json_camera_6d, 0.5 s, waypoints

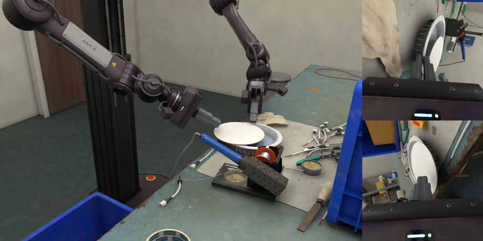R 99 5 958, 88 45 14, -47 79 40, 0. L 224 0 1045, -22 78 -59, -11 -62 -77, 4. Camera 471, -1 -91 -41
{"right": {"position": [0.099, 0.005, 0.958], "rotation": [-0.069, 0.414, -0.908, -0.467, 0.791, 0.396], "gripper": 0.000}, "left": {"position": [0.224, 0.000, 1.045], "rotation": [0.970, 0.100, -0.223, -0.114, -0.622, -0.774], "gripper": 0.004}}

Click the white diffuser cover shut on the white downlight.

{"right": {"position": [0.119, 0.009, 0.959], "rotation": [-0.069, 0.417, -0.906, -0.568, 0.731, 0.379], "gripper": 0.000}, "left": {"position": [0.224, 0.001, 1.045], "rotation": [0.970, 0.099, -0.223, -0.116, -0.615, -0.780], "gripper": 0.000}}
